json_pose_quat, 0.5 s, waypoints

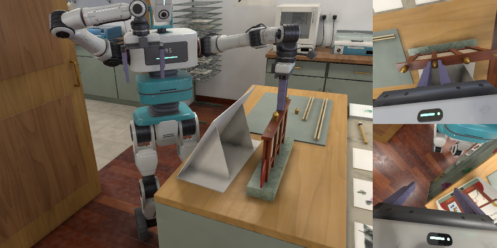R 345 -136 327, 0 0 -100, 0 100 0, 128. L 612 319 240, 1 -1 -100, 74 -68 1, 20. Base. Camera 1525 -301 663, -87 24 -42, 28 96 -3
{"right": {"position": [0.345, -0.136, 0.327], "rotation": [0.001, 0.000, 1.000, 0.001], "gripper": 0.128}, "left": {"position": [0.612, 0.319, 0.240], "rotation": [0.005, 0.915, 0.403, 0.003], "gripper": 0.020}, "base": [0.000, 0.000, 0.000]}

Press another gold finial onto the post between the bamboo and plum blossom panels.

{"right": {"position": [0.346, -0.135, 0.327], "rotation": [0.000, 0.000, 1.000, 0.001]}, "left": {"position": [0.611, 0.320, 0.239], "rotation": [0.002, 0.915, 0.403, -0.001], "gripper": 0.038}}
